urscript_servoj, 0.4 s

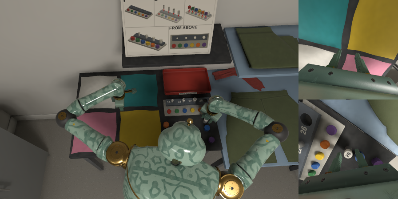R joints 125 36 -117 110 122 -84 120, 509 -158 45, 0 -1 -100, -45 -89 0, 41. L joints 111 78 -89 124 132 -115 12, 439 356 97, 0 0 -100, -95 -31 0, 43. Torso joints 171. Base. Camera -35 61 1197, 45 12 -89, 26 -96 0
servoj([2.1741, 0.6213, -2.0340, 1.9152, 2.1344, -1.4625, 2.0969]) # right
rq_move(160) # right
servoj([1.9339, 1.3642, -1.5474, 2.1595, 2.2957, -2.0067, 0.2076]) # left
rq_move(156) # left
set_torso([0.171])
set_base([0.000, 0.000, 0.0000])

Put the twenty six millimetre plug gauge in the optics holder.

servoj([2.1471, 0.6192, -2.0389, 1.9103, 2.1017, -1.4414, 2.0975]) # right
